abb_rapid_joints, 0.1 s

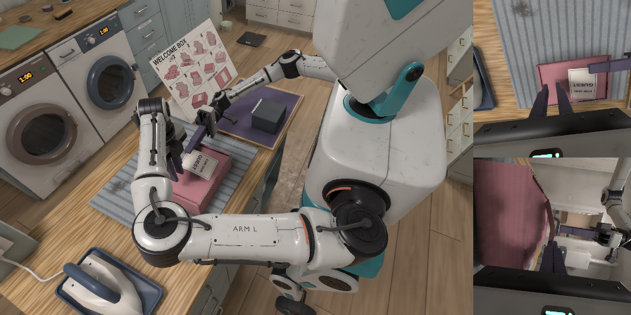R joints 69 33 -97 67 3 52 -27, 539 15 115, 4 100 -8, 0 8 100, 0. L joints 98 28 -95 85 97 -90 54, 512 131 142, 0 0 -100, -5 -100 0, 20. Torso joints 367. Base. Camera 159 460 791, 25 -56 -79, -92 -38 -2
T_ROB_R: MoveAbsJ [68.6,32.8,-97.3,67.1,3.4,52.1,-27.2], vmax, fine, tool0;
T_ROB_R: g_MoveTo 0.0;
T_ROB_L: MoveAbsJ [97.9,28.0,-94.9,84.9,97.0,-89.7,53.9], vmax, fine, tool0;
T_ROB_L: g_MoveTo 20.0;
Set_torso [367.2];
Set_base [0.0,0.0,0.0];

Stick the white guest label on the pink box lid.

T_ROB_R: MoveAbsJ [68.6,33.0,-97.3,67.4,3.4,51.8,-27.2], vmax, fine, tool0;
T_ROB_L: MoveAbsJ [97.9,28.2,-94.8,85.0,97.0,-89.6,53.8], vmax, fine, tool0;
